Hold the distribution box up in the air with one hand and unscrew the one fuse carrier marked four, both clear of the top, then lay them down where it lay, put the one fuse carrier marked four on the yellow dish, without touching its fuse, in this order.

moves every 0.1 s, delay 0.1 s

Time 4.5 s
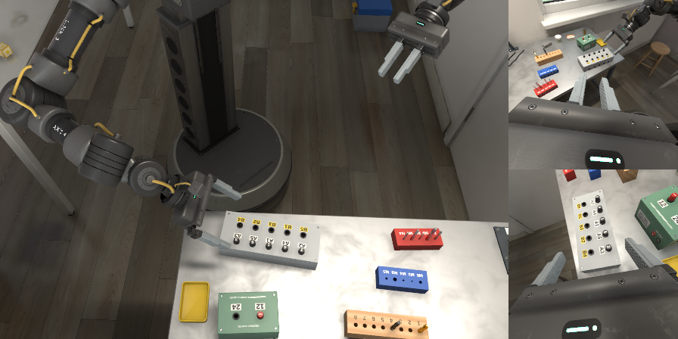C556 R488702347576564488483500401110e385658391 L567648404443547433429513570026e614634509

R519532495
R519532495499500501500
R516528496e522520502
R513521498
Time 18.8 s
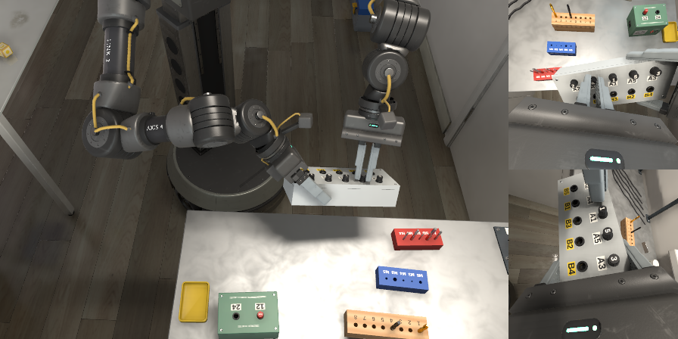C556 R533684358570563468513444418090e426664379 L553674359492582444401497510011e566617459

L499500500505449535500
L500500501505449534500
L499499501505448534500
L499499501505449534500
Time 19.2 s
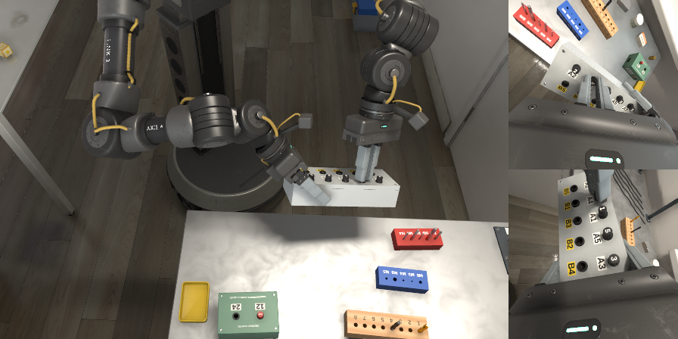C556 R533684358570563468513445418090e426664379 L554674359493582444429456445011e565621459

L499499501505449535500
L499499501505449535500
L499500501505449534500
L499499500505449534500
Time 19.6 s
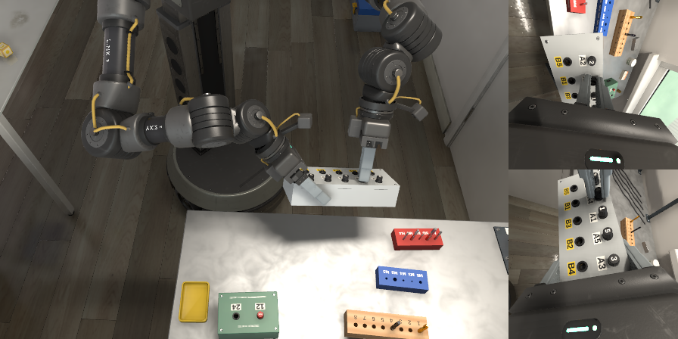C556 R533684358571563468512445418090e426664379 L554674359493583444504445417011e563626459

L499499500505449535500
L498499500505449535500
L499499501505449535500
L499499501505449534500
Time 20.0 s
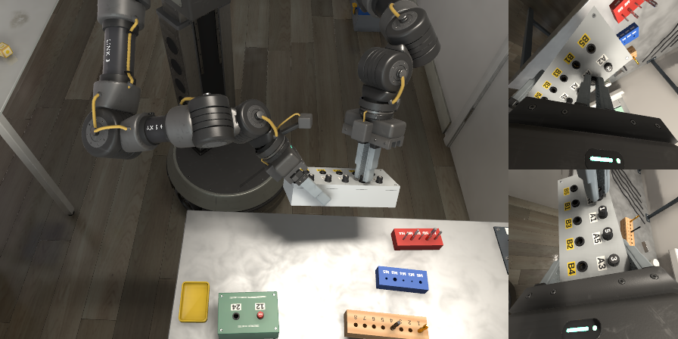C556 R533684357570563468512445417090e426664379 L553674359493583445577470444011e561631459

L499499500505449535500
L499499500505449535500
L499498500504453532510
L499498500503468522508
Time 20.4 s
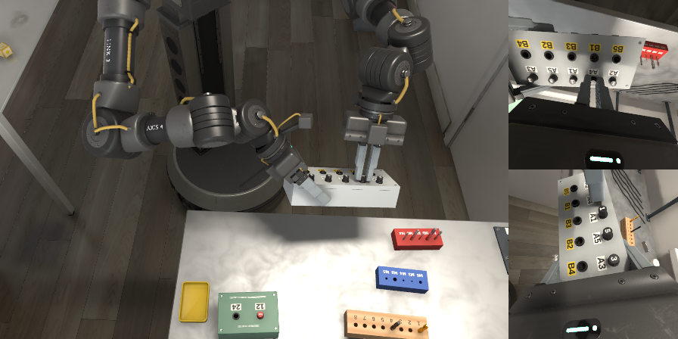C556 R533684357570563468512445417090e427664379 L553674359492583445599515507011e558638460

L500499500501486510500
L500500501
L500500501499503497500
L500499501498520486500
